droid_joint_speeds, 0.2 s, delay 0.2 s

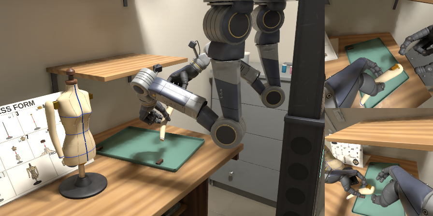R joints -33 -4 8 127 12 -79 47, 365 8 240, -6 64 -77, 99 -7 -13, 46, tips 15 17 124, 23 77 125, 6 78 125, -10 40 66, -22 39 60. L joints 56 1 -48 110 38 -97 10, 361 93 167, -38 -58 -72, -92 19 34, 20, tips 15 -28 124, 24 -64 126, 7 -63 125, -10 -43 56, -22 -42 51. Torso joints 699. Base. Camera -227 1043 560, 51 -81 -30, -85 -52 -3

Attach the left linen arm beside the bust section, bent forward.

[-0.11, -0.08, -0.15, -0.14, -0.21, 0.19, 0.39, 0.53, 0.000, 0.000, 0.000, 0.000, 0.000, 0.000, 0.000, 0.000, 0.000, 0.000, 0.000, 0.000, 0.000, 0.000, 0.000, 0.00, 0.00, 0.00, 0.00, 0.00, 0.00, 0.00, 0.94, 0.000, 0.000, 0.000, 0.000, 0.000, 0.000, 0.000, 0.000, 0.000, 0.000, 0.000, 0.000, 0.000, 0.000, 0.000, 0.000, 0.000, 0.000, 0.00]
